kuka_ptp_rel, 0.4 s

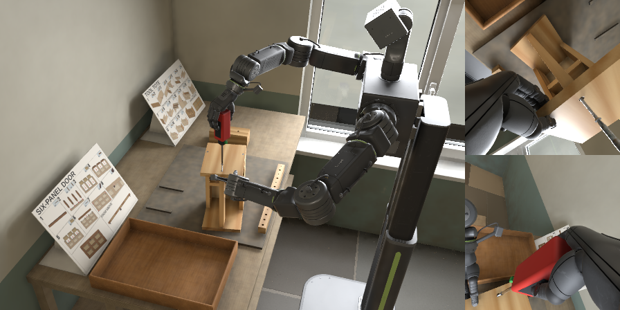R joints 99 -1 -87 67 86 -58 24, 555 185 1307, -2 8 -100, 65 76 4, 36, tips 4 16 103, 15 62 105, 4 66 105, -13 58 102, -24 60 92. L joints 53 63 -75 93 127 -45 102, 508 185 1104, 20 -98 0, 0 0 100, 9, tips 14 -27 104, 20 -49 106, 6 -49 105, -9 -36 47, -18 -35 42. Torso joints 936. Base. Camera 175 1445 2134, 21 -78 -58, -96 -28 2

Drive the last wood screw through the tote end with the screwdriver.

R: PTP_REL {A1 -0.61, A2 -0.05, A3 -0.26, A4 0.02, A5 -0.53, A6 0.45, A7 0.09}
R: GRIP(21.0)
L: GRIP(0.0)
